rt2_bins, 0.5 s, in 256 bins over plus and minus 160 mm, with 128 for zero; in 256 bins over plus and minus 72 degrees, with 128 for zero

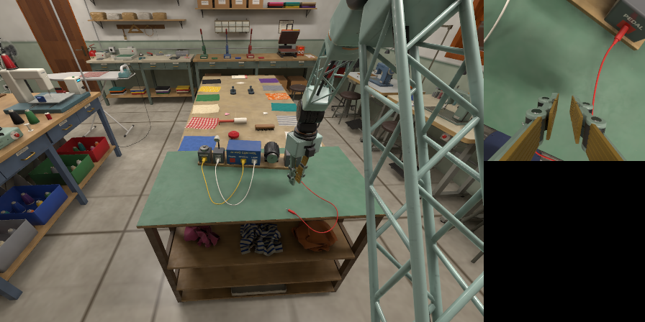R 782 -86 91, 2 0 -100, 33 -94 1, 24. Base. Camera 67 205 733, 80 -4 -59, -5 -100 0

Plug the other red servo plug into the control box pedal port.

0 45 149 106 128 127 170 221 128 128 128
